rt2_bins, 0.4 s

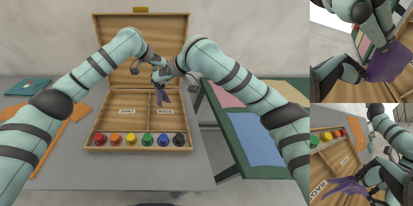R 551 -21 215, 42 -1 -91, 8 100 3, 0, tips 11 30 105, 19 42 105, 3 44 107. L 650 -22 217, 43 -1 -91, -11 99 -6, 0, tips 12 -31 105, 17 -44 106, 3 -43 106. Base. Head 0 35. Camera 185 -3 506, 69 0 -73, 0 -100 0

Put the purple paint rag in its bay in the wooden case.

0 128 128 128 128 128 128 255 128 128 128 128 128 128 128 128 128 128 128 128 128 128 128 255 128 128 128 128 128 128 128 128 128 130 93 128 128 128
